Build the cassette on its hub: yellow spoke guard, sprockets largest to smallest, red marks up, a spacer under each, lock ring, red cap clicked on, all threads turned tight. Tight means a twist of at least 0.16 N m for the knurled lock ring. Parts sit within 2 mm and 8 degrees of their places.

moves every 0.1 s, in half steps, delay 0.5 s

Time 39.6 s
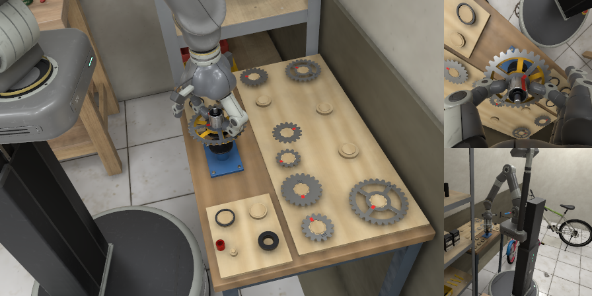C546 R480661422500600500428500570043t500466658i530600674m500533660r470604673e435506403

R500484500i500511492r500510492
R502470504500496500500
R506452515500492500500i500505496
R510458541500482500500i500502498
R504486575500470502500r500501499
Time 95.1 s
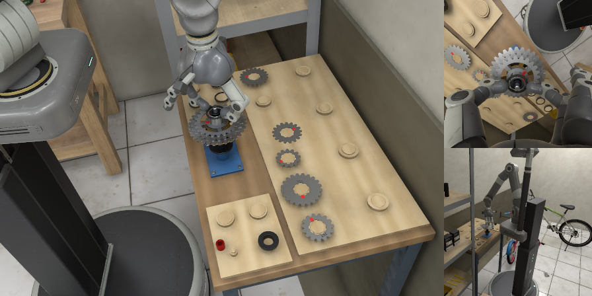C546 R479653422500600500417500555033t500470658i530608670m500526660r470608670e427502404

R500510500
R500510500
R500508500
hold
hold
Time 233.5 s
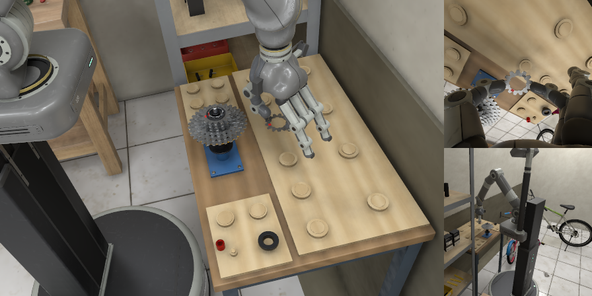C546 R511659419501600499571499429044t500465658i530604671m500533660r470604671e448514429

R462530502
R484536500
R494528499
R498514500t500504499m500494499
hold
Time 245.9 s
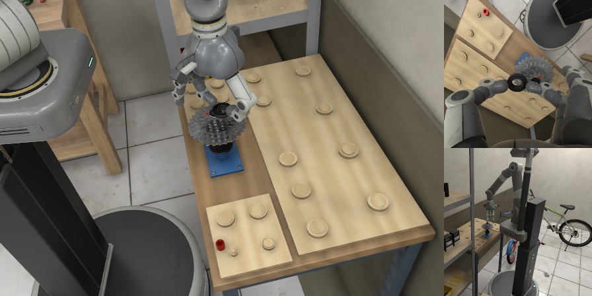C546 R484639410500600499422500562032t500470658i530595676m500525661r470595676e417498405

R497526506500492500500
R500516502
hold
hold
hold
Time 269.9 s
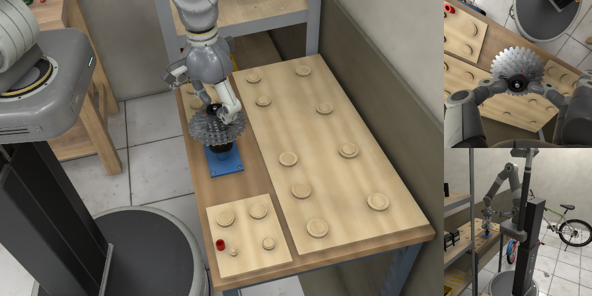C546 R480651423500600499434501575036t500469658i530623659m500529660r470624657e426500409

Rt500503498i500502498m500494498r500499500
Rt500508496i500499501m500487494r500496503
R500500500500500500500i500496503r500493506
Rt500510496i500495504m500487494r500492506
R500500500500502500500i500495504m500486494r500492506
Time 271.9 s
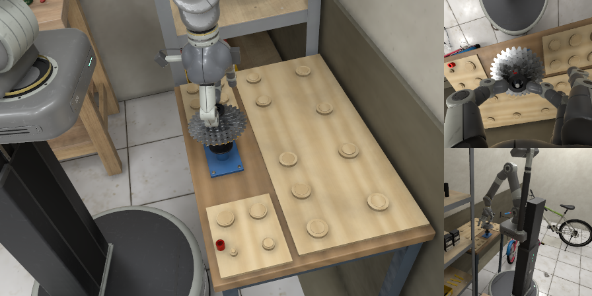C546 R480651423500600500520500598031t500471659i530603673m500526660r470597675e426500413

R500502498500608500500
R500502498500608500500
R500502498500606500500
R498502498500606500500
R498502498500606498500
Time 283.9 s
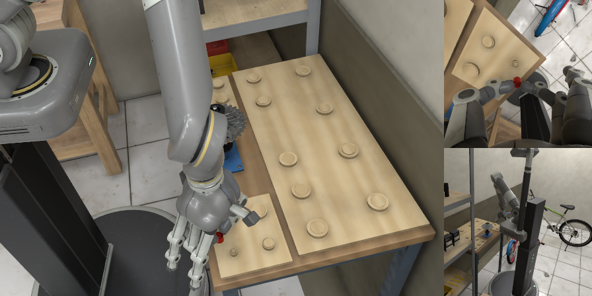C546 R479678360500600500433500426010t500481658i530597675m500514660r470598675e463527413

R502442593500424502500
R502444593502424502500
R504444593502422502500
R504444593502422502500
R502446593502424502500
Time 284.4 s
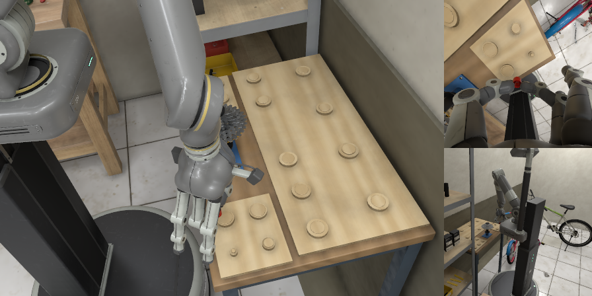C546 R479667371501600500462500408010t500481658i530595676m500514660r470597676e452516420

R502448591502424502500
R503454585502430502500
R504466577500438500500
R503490561500452500500
R501512544502466502500
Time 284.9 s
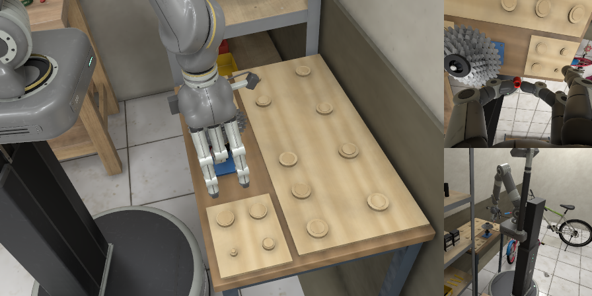C546 R480651397500600499535499407010t500481658i530595676m500514660r470597676e430502429

R501520524502484502500
R501520506502496500500
hold
hold
R500500500
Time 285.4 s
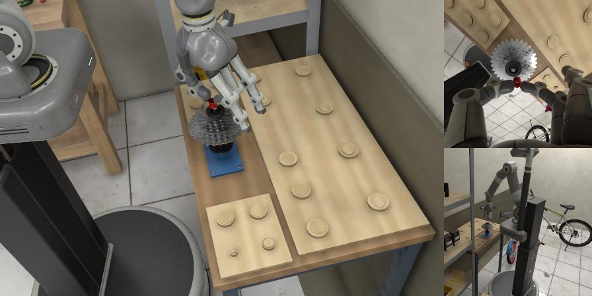C546 R480641419501600499584499445010t500481658i530595676m500514660r470597676e416497429

hold
hold
hold
hold
hold
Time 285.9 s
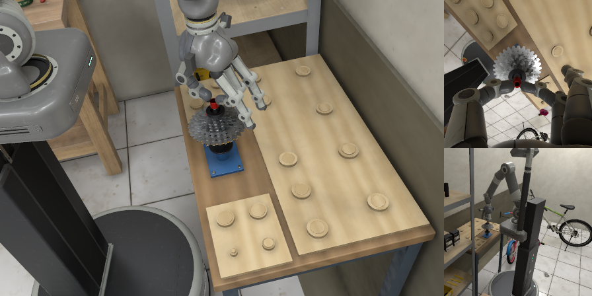C546 R480645422500600500588500452010t500481658i530595676m500514660r470597676e419498431

R500502500
R500504500
R500506500
R500508500
R500510500
R500510500
R500510500
R500508500
R500508500
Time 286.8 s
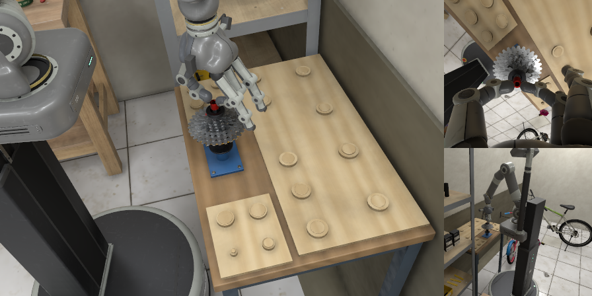C546 R480646422500600500588500452010t500481658i530595676m500514660r470597676e420498431

R498508500
R498508500
R500510500
hold
R500504500
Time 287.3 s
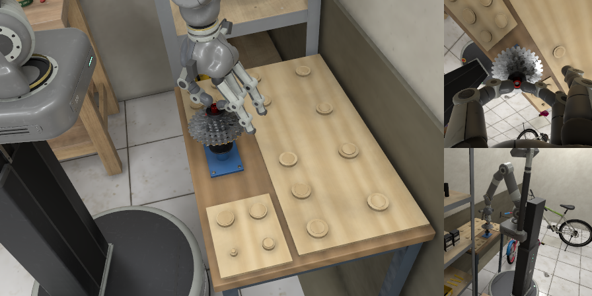C546 R480649422500600500588500452010t500481658i530595676m500514660r470597676e423500432

R500500500
R500496500
R500496500
R500496500
hold
hold
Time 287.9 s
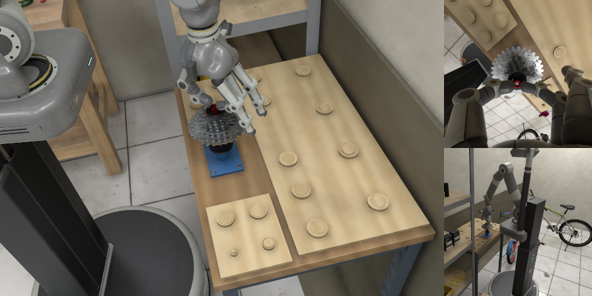C546 R480649422500600500588500452010t500481658i530595676m500514660r470597676e423500432

R500496500
hold
hold
R500500500
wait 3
Rt500504498m500493496r500499500
R500496500t500501500m500499500r500499500
Rt500499500m500501500r500501500
Rt500497500m500503500r500501500
Rt500496500m500505500
Rt500496500i500510495m500506500r500509495
Rt500498499i500519489m500504500r500515491
Rt500500499i500520488r500520487
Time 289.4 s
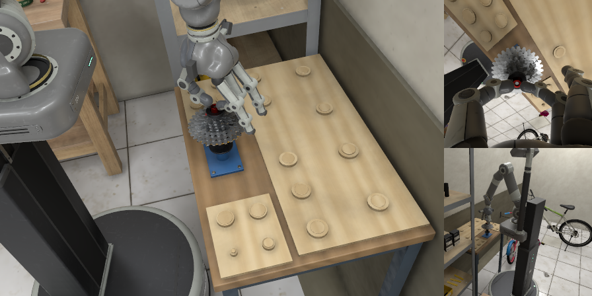C546 R480649422500600500588500452010t500481659i530595676m500514661r470596676e423500432

Ri500519487r500518487
Ri500513490r500513490
Rr500508493
R498498500i500505496
R498494500t500498500i500503498m500502500r500503498
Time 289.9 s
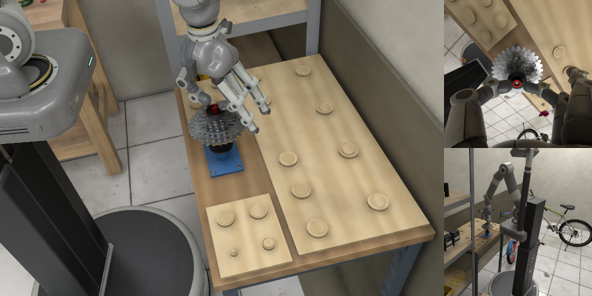C546 R480648422500600500588500452019t500477658i530606670m500520660r470607670e423499432

R498486500
R496472498t500494500m500506500
R493452493t500486501m500514500
R486436484t500484507m500518508
R473424471t500485509
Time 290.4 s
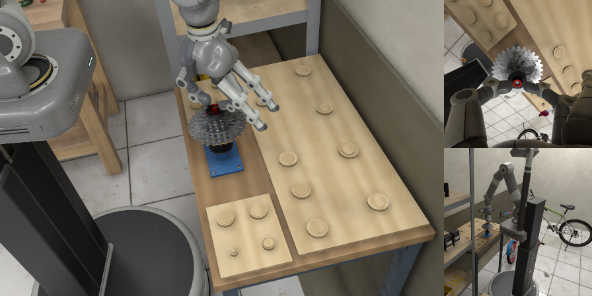C546 R480648422500600500588500452019t500477658i530623658m500520661r470623658e422499432

R462424460m500508507
R457436455
R458452457t500496502
R466466464t500497502
R475476471t500500499
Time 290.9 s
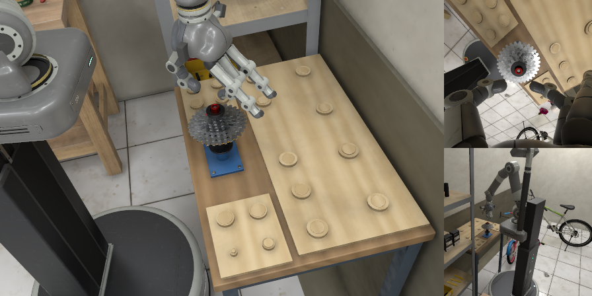C546 R478638421501600500588500452042t500467659i530624657m500532662r470625657e412495427

R482486480
R489494489
hold
R500498500
hold
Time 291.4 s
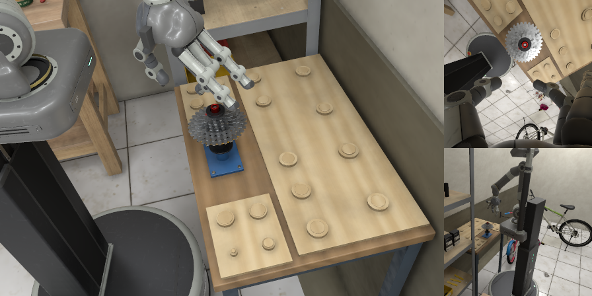C546 R467621409501600501588499452062t500455669i530624657m500540669r470625657e389492411

hold
hold
hold
hold
hold
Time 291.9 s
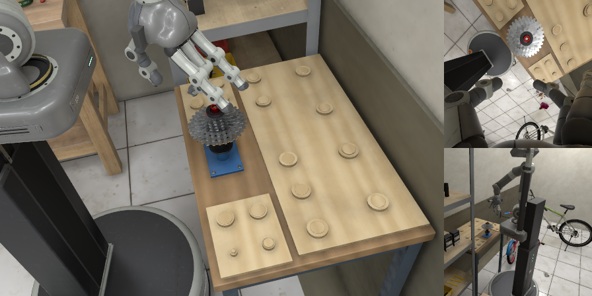C546 R465620407500600500588500452060t500457667i530624657m500540669r470625657e385492409

hold
hold
hold
hold
hold
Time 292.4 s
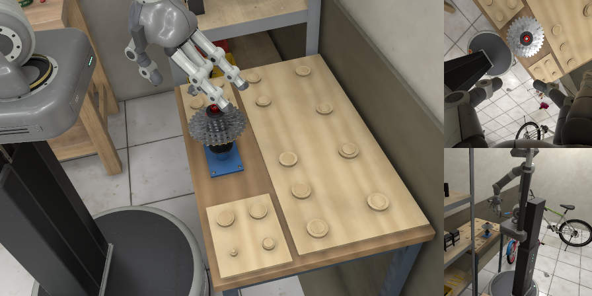C546 R465620407500600500588500452060t500457667i530624657m500540669r470625657e385492409

hold
hold
hold
hold
hold
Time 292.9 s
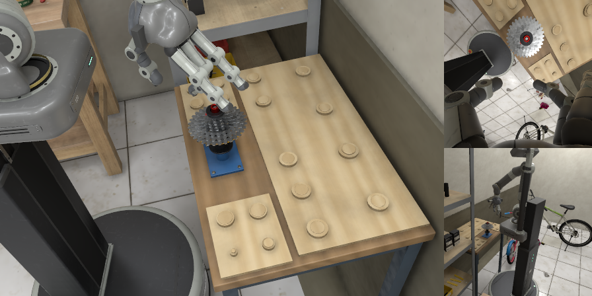C546 R465620407500600500588500452060t500457667i530624657m500540669r470625657e385492409

done
